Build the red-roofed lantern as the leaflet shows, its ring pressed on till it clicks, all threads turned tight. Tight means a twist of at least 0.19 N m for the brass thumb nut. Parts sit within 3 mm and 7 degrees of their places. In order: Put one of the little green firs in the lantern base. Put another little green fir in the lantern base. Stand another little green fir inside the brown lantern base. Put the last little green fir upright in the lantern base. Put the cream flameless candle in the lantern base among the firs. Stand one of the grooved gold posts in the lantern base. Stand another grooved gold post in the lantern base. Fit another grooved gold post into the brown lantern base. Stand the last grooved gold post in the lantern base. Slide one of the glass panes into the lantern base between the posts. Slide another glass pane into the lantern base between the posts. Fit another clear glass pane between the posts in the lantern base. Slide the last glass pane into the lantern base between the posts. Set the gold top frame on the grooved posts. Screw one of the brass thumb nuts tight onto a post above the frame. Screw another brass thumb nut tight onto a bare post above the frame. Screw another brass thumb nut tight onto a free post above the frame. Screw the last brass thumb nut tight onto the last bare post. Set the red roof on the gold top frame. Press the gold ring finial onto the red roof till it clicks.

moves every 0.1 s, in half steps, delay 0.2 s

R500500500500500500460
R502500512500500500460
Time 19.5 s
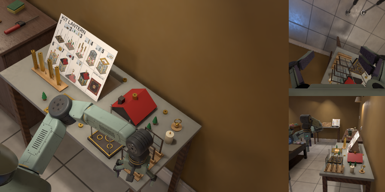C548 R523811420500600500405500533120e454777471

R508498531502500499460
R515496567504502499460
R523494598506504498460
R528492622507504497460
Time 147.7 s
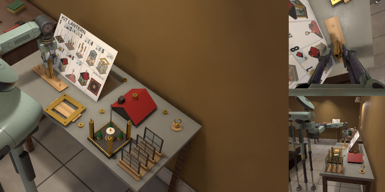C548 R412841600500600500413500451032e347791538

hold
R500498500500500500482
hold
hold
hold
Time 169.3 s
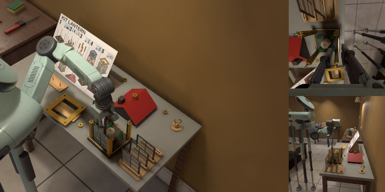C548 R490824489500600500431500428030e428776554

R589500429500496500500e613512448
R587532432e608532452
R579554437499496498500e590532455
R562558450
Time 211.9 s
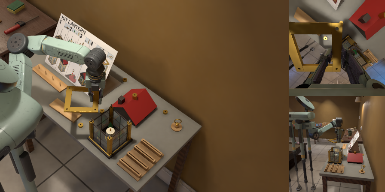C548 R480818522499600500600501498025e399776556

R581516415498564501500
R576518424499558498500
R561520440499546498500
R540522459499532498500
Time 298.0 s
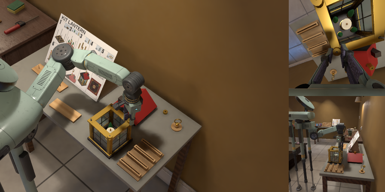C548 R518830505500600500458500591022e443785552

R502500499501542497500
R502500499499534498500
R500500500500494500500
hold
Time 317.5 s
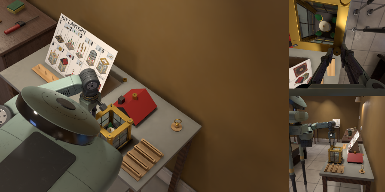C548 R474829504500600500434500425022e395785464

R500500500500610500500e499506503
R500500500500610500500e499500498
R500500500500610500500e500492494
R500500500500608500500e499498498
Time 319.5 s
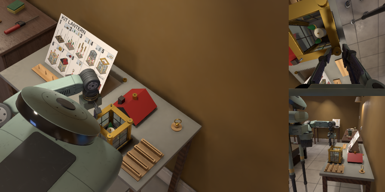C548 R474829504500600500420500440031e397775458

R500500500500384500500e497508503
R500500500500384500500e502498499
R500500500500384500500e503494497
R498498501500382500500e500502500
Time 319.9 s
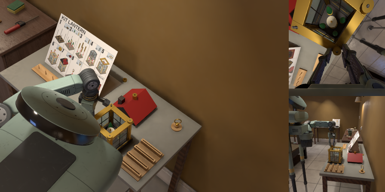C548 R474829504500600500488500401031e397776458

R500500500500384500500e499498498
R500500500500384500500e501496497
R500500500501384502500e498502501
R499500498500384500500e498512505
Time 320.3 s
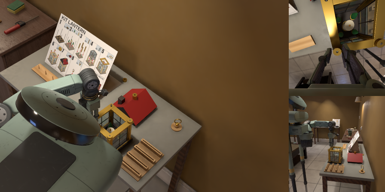C548 R474829504500600500565500424031e397775458

R500500500500386500500e499498498
R500500500500384500500e500494496
R500500500500384500500e500502500
R499500498500382500500e498506501
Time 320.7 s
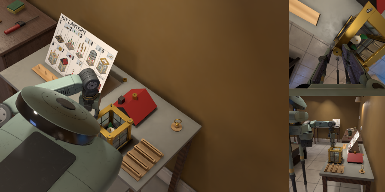C548 R474829504500600500600500495031e397775458

R500500500500382500500e500502500
R500500500500384500500e502498499
R502500499500388500469e502490495
R500500500500424500500
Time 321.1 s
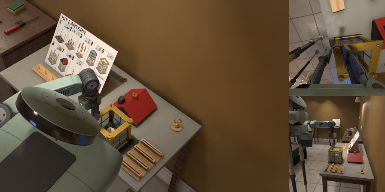C548 R474829504500600500571500571031e396775458

R499500498500462500500
R500500500500488500500
hold
hold
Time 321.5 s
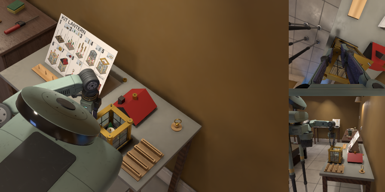C548 R474829504500600500532500595023e397773456

hold
hold
R500500500500544500500
R500500500500586500500e488554530
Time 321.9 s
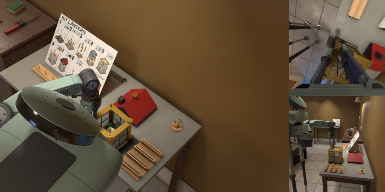C548 R474829504500600500532500595022e397773456

R500500500500606500500
R499500498500610500500
R499500498500610500500e498528516
R499500498500612500500e501504504
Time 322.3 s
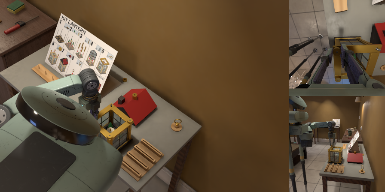C548 R474829504500600500578500563022e395781461

R499500498500610500500e501502502
R499500498498610501500e500498500
R499500498498610501500e501502504
R497500499500610500500e502500499
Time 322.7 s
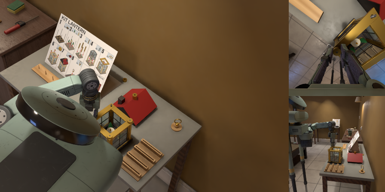C548 R474829504500600500599500489022e395785463

R497500499500610500500e502498499
R498500501501610502500e502494499
R498500501501610502500e502494499
R498500501501612502500e501492497
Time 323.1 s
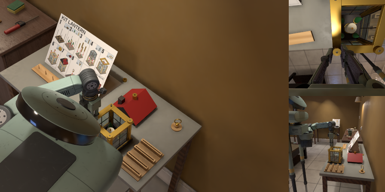C548 R474829504500600500563500422022e395785463

R498500501501612502500e500500500
R498500501501608502500e501494497
R498500501501610502500e500500500
R498500501500610500500e500500500
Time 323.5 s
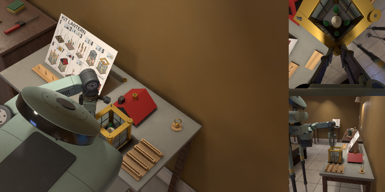C548 R474829504500600500490500401022e395785463

R498500501500610500500e500500500
R498500501500610500500e498504501
R498500501503608501500e501498497
R501500502502610499500e500502500
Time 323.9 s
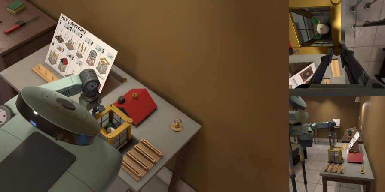C548 R474829504500600500423500437022e395785463

R501500502500612500500e500498500
R501500502500612500500e497500499
R500500500500610500500e499508503
R500500500500602500500e499526513
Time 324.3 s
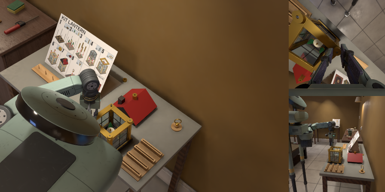C548 R474829504500600500400500510022e395785464

R500500500500566500500
R501500502500528500500
hold
hold
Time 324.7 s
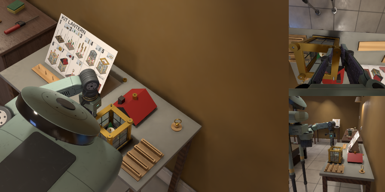C548 R474829504500600500422500563022e395789465

R501500502502486499510
R501500502502468499509
R501500502500434500500
R500500500500404500500e506442470
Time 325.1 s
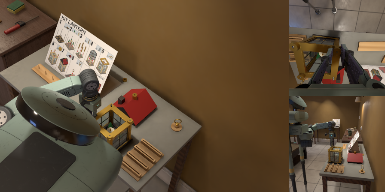C548 R474829504500600500419500558023e395789465

R500500500500388500500
R500500500500384500500
R500500500499386498500e506470483
R500500500502382499500e499498496
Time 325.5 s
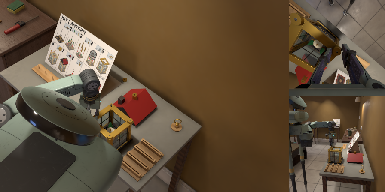C548 R474829504500600500400500496031e396779460

R500500500502384499500e499500498
R500500500500384500500e501496497
R498500501500386500500e499504503
R498500501500384500500e498510505
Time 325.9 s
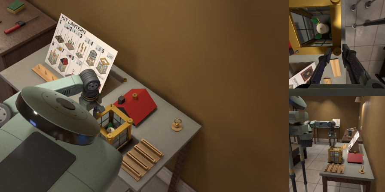C548 R474829504500600501435500424031e397775458

R498500501500386500500e499498498
R500500500500384500500e499498498
R500498500500384500500e499504503
R500500500500384500500e501496497
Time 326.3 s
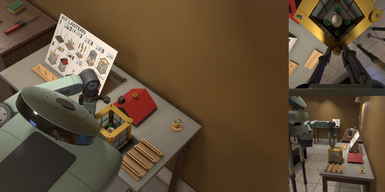C548 R474829504499600500512500401031e397775458

R500500500500384500500e499498498
R500500500500386500500e498504501
R500500500502384499500e498506501
R500500500500384500500e497502499
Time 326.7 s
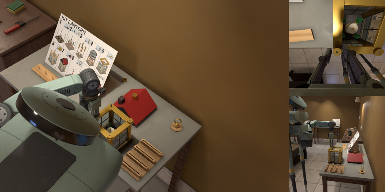C548 R474829504500600499580500440031e397775458

R499500498500384500500e499500498
R500500500500382500500e499498498
R500500500500384500500e499500498
R500500500500386500500e499498498
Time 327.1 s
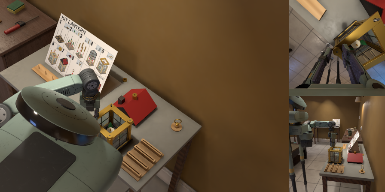C548 R474829504500600500598500519031e396776458

R499500498500384500500e501498497
R500500500500390500469e500500500
R502500499500422500500
R502500499500462500500e502496499
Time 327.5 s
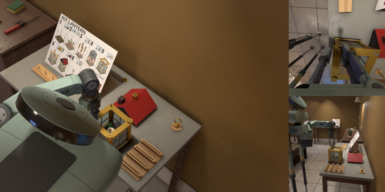C548 R474829504500600500554500584031e396775458

hold
R500500500500498500500
hold
hold
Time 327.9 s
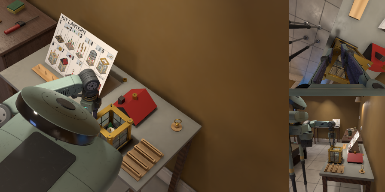C548 R474829504500600500530500595023e397775457

hold
hold
R500500500500544500500
R500500500500588500500
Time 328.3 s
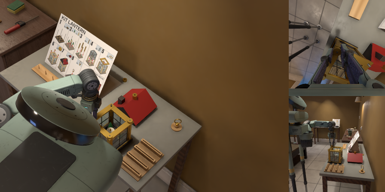C548 R474829504500600500530500595022e397775457

R500500500500610500500
R500500500500612500500e494544524
R500500500500610500500e497526514
R500500500500612500500e501504504
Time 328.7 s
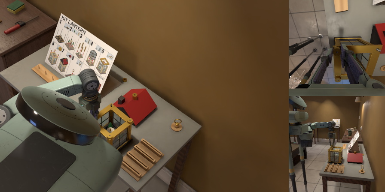C548 R474829504500600500577500563022e395782462

R500500500500610500500e501502502
R500500500500612500500e501502502
R500500500500610500500e503490497
R500500500500610500500e501494497
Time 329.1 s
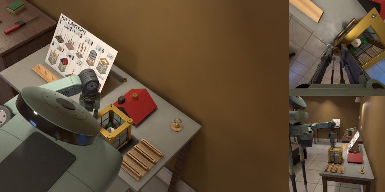C548 R474829504500600500599500490022e395785463

R500500500500610500500e500500500
R500500500500612500500e500500500
R500500500500612500500e501504504
R500500500501610502500e500498500
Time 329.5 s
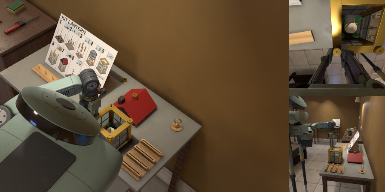C548 R474829504500600500563500422022e395785463

R500500500501610502500e501500502
R500500500500612500500e500500500
R498500501500610500500e499500498
R498500501500612500500e499506503
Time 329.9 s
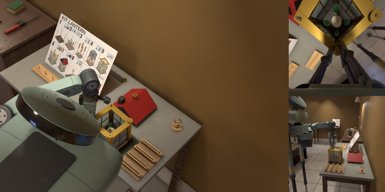C548 R474829504500600500490500401022e395785464

R498500501500610500500e500500500
R498500501500610500500e501504502
R498500501500612500500e500502500
R498500501500610500500e499500498
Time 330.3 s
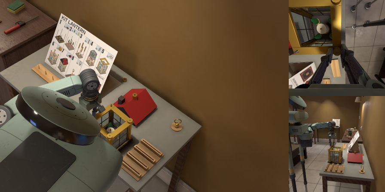C548 R474829504500600500422500438022e395786464

R498500501502612499500e500496496
R498500501502612499500e500496496
R498500501502608499500e498518505
R500500500500604500500
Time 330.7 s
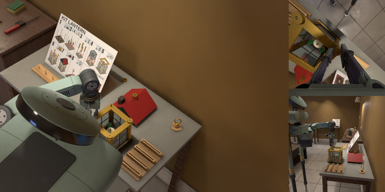C548 R474830504500600500401500511022e395785464

R501500502500568500500
R501500502500528500500
hold
hold
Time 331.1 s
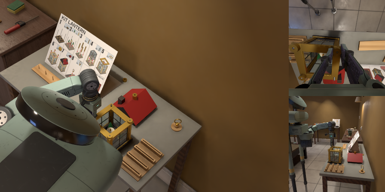C548 R474830504500600500423500564022e395791466

R501500502502486499510
R501500502502468499509
R501500502500432500500e500460478
R500500500500402500500
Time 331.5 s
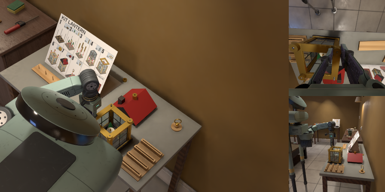C548 R474830504500600500420500560023e395791466

R498500501500384500500e506430461
R500500500500386500500
R501500502500382500500e507460480
R500500500500382500500e500494496
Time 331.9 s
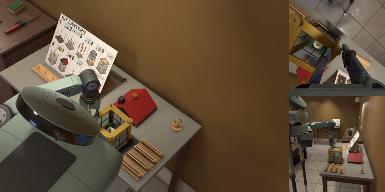C548 R474830504500600500400500497031e396781461

R498500501502386499500e499498496
R498500501502384499500e499500498
R500500500500384500500e499502503
R500500500499384498500e504496499
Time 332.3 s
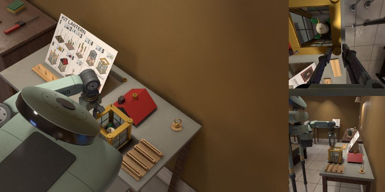C548 R474830504499600501435500424031e397776458

R500500500500384500500e501496497
R498500501500384500500e498504501
R500500500500382500500e499504503
R500500500500384500500e498502501
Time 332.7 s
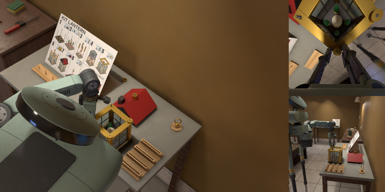C548 R474830504499600500512500401031e397775458

R499500498500384500500e499500498
R500500500500382500500e499500498
R500500500500382500500e499500498
R500500500500384500500e499500498
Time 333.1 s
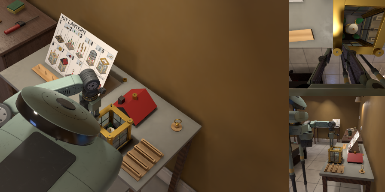C548 R474830504500600500581500441031e397776458

R500498500500384500500e499498496
R500500500500382500500e499500498
R500500500500384500500e497508503
R499500498500382500500e499500498
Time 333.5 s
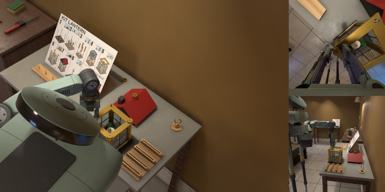C548 R474830504500600499598500519031e397775458

R499500498500382500500e503494497
R500500500500390500469e499506503
R502500499500422500500e498510507
R500500500500462500500
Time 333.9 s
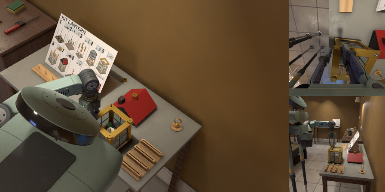C548 R474830504500600500552500586031e396775457

R500500500
R500500500500496500500
hold
hold
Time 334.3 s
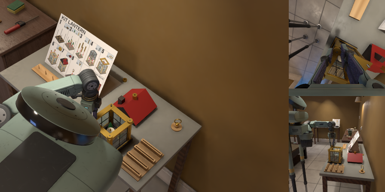C548 R474830504501600500528500596023e396776458

hold
hold
R500500500500544500500
R500500500500588500500
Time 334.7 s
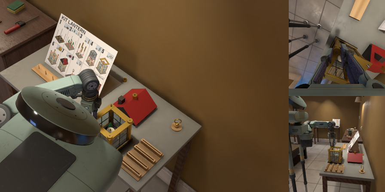C548 R474830504501600500527500596022e396776458

R500500500500610500500
R500500500500612500500e497536520
R498500501500610500500e500518511
R498500501500614500500e501504504
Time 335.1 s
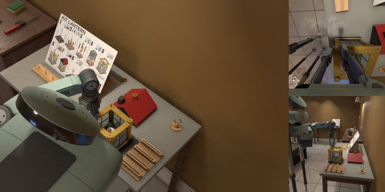C548 R474830504501600500576500565022e395783462

R498500501501614502500e501490497
R498500501501612502500e502494499
R498500501500610500500e499498498
R498500501500612500500e500500500
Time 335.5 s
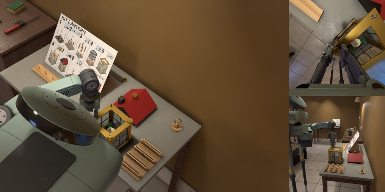C548 R474830504500600500600500491022e395785463

R498500501501612502500e501500502
R498500501500612500500e499498498
R498500501500612500500e500502500
R499500503501612502500e498500501
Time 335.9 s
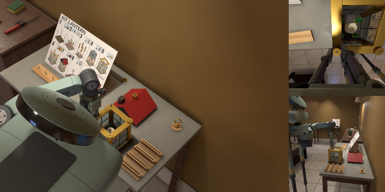C548 R474830504500600500564500423022e395785464

R499500503500612500500e500500500
R499500503500612500500e499504503
R499500503500612500500e499498498
R499500503502614499500e500504500
